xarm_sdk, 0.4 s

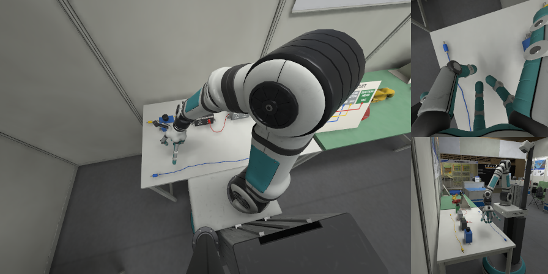R 384 278 143, 6 44 -90, 35 -85 -39, 26, tips 0 -22 146, 113 -37 129, 13 17 147, -13 17 147, -111 -36 131. Base. Camera 7 173 776, 50 -11 -86, -21 -98 0
arm.set_servo_cartesian([383.6, 278.0, 142.5, -156.4, -11.7, 17.6])
arm.set_gripper_position(142)
arm.move_thumb(0.0, -21.6, 146.3)
arm.move_index(112.7, -36.7, 129.0)
arm.move_middle(12.6, 16.8, 146.8)
arm.move_ring(-12.5, 16.7, 146.6)
arm.move_little(-111.3, -36.1, 130.7)
base.move(0.0, 0.0, 0.0)

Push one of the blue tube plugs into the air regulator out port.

arm.set_servo_cartesian([347.3, 303.9, 147.3, -162.7, -13.1, 34.6])
arm.set_gripper_position(143)
arm.move_thumb(0.0, -21.1, 146.3)
arm.move_index(113.1, -37.1, 129.5)
arm.move_middle(13.2, 17.1, 146.4)
arm.move_ring(-13.0, 16.8, 146.4)
arm.move_little(-113.5, -36.9, 128.3)
base.move(0.0, -0.1, 0.0)
